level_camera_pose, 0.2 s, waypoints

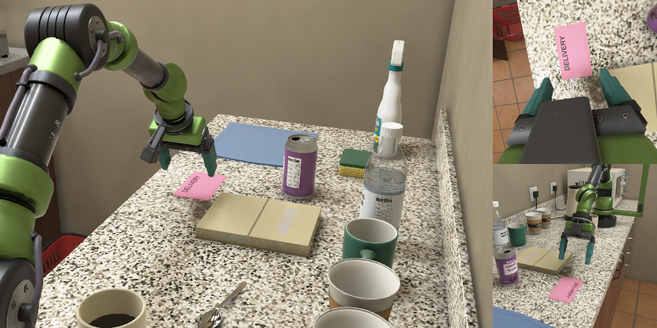R -98 443 1032, 13 87 48, 96 0 -27, 85. Camera 521, 1 39 92, 100 -3 0
R476611508513587548596500473085

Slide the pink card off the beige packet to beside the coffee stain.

R474602502513587548596500473085
